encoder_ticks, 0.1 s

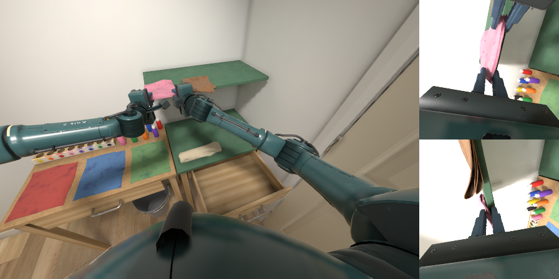R joints 57 15 -59 86 -1 -41 -34, 669 30 1162, 90 41 -15, -15 -3 -99, 13. L joints 87 38 -102 103 -3 -61 12, 647 128 1164, 99 -7 -15, -15 -2 -99, 15. Torso joints 507. Base. Head -10 45. Camera 109 -14 1437, 70 -12 -71, -17 -98 0
2693,2217,1373,3027,2037,1584,1660,13,3034,2477,893,3221,2018,1354,2179,15,507,0,0,2048,1934,2561

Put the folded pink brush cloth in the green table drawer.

2694,2217,1373,3027,2038,1584,1660,9,3035,2477,893,3222,2020,1353,2178,10,507,0,0,2048,1934,2560
